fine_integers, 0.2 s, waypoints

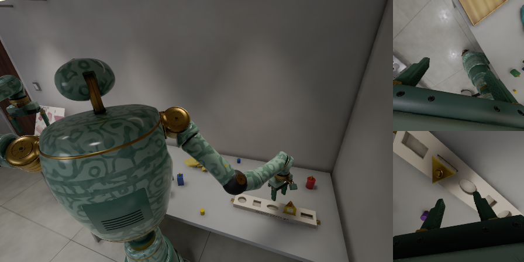R -78 -679 105, -1 -2 -100, -19 98 -2, 57. L 429 390 504, 0 0 -100, 0 -100 0, 110. Base. Camera -651 -135 899, 84 -23 -49, -31 -95 -8
-7787,-67901,10453,2928,-31156,334,5713,42907,39049,50432,31404,27,-27,11000,0,0,0

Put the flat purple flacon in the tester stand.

-3165,-65256,10822,8822,-30239,231,5713,42952,38994,50439,31399,23,-38,11000,10,6,-2
